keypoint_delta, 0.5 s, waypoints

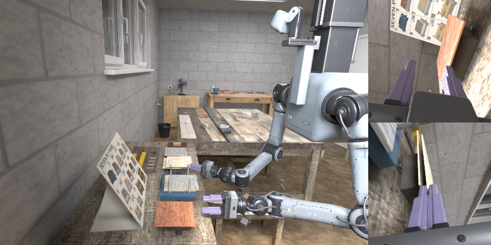R 60 544 1165, -88 0 47, 0 -100 0, 2. L 96 517 759, -100 0 -4, 0 100 0, 42. Base. Camera 597, 1 24 97, 100 -3 0

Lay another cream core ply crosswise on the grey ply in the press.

R510450509485496462485505462 B500500500
